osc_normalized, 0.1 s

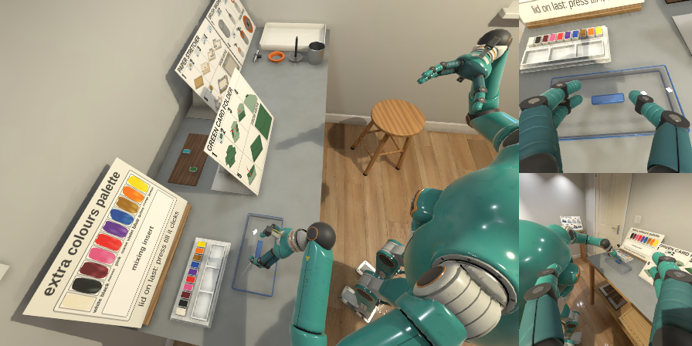R 293 -199 388, 3 99 -11, 99 -1 12, 126, tips 0 -75 146, 12 74 147, -12 74 147. L 442 394 78, 56 42 -71, 47 -87 -14, 67, tips 0 43 145, 12 -42 146, -12 -42 147. Base. Camera 255 510 847, 42 -34 -84, -70 -71 -7

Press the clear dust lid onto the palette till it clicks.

[0.000, 0.000, 0.000, 0.000, 0.000, 0.000, -1.00, 0.000, 0.000, 0.000, 0.000, 0.000, 0.000, 0.000, 0.000, 0.000, 0.000, 0.000, 0.000, 0.000, 0.000, 0.000, -0.07, 0.000, 0.000, 0.000, 0.000, 0.000, 0.000, 0.000, 0.000, 0.000, 0.000, 0.000, 0.000]
